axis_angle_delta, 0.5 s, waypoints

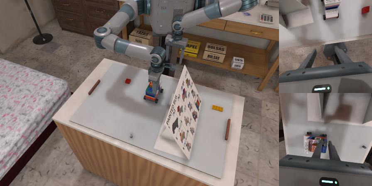R 629 -113 993, 0 0 -100, 93 -38 1, 25. L 394 12 1032, 1 0 -100, -38 -93 0, 80. Base. Camera 1431 -167 1876, -66 -4 -75, -3 100 -2

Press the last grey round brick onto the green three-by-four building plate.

right position: 2.2 -7.2 2.6; rotation: 0.00 -0.01 -1.00 5.4
left position: 0.0 0.0 0.0; rotation: 0.64 0.63 -0.44 0.1
base: 0.0 0.0 0.0
